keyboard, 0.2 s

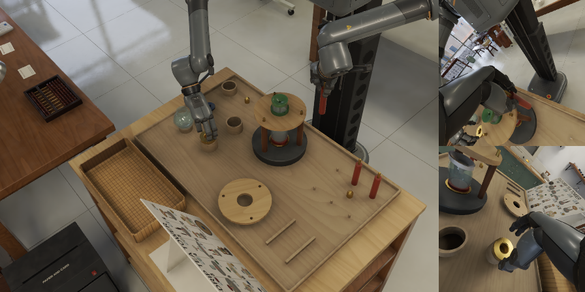R -139 1073 1013, 0 100 -2, 36 -2 -93, 71, tips 17 3 124, 28 91 125, 6 90 125, -13 40 67. L 237 897 972, 0 100 -1, 9 -1 -100, 10, tips 17 -36 123, 25 -64 124, 6 -61 124, -14 -42 56. Base. Camera 1173, -7 75 65, 100 9 0

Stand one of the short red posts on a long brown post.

L> a27 r19 w27 x10
